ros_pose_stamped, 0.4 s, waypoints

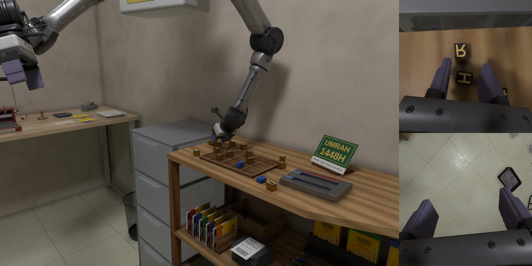R 517 -32 1203, 0 35 -94, 72 65 24, 94. L -199 124 900, -35 -63 -70, -87 49 0, 42. Camera 889 738 1260, -81 -53 -26, -55 84 0
right_pose: {position: {x: 0.5172, y: -0.0324, z: 1.2027}, orientation: {x: -0.385, y: -0.906, z: -0.164, w: 0.068}}
right_gripper: {position: 0.0940}
left_pose: {position: {x: -0.1994, y: 0.1245, z: 0.8998}, orientation: {x: 0.466, y: -0.795, z: 0.198, w: 0.334}}
left_gripper: {position: 0.0420}

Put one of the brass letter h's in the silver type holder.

right_pose: {position: {x: 0.5174, y: -0.0324, z: 1.2027}, orientation: {x: -0.385, y: -0.906, z: -0.164, w: 0.068}}
left_pose: {position: {x: -0.1995, y: 0.1248, z: 0.8941}, orientation: {x: 0.466, y: -0.796, z: 0.197, w: 0.333}}
left_gripper: {position: 0.0020}
